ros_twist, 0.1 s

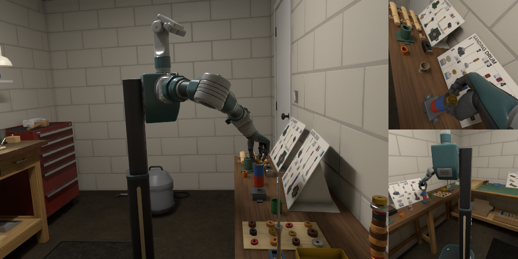R 418 -207 179, -1 1 -100, 95 31 0, 24, tips 15 28 124, 24 64 126, 6 71 126, -10 40 66, -21 39 59. Base. Camera -112 -1448 515, 20 97 -14, 98 -21 -5

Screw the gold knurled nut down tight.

twist: {linear: {x: -0.004, y: 0.001, z: -0.001}, angular: {x: 0.00, y: 0.00, z: -0.21}}
gripper: {position: 0.008}
thumb: {thumb_x: 0.000, thumb_y: 0.024, thumb_z: -0.009}
index: {index_x: -0.003, index_y: -0.042, index_z: -0.008}
middle: {middle_x: 0.000, middle_y: -0.025, middle_z: -0.010}
ring: {ring_x: 0.001, ring_y: -0.002, ring_z: -0.009}
little: {little_x: -0.002, little_y: 0.005, little_z: -0.010}
cmd_vel: {linear: {x: 0.000, y: 0.000}, angular: {z: 0.00}}
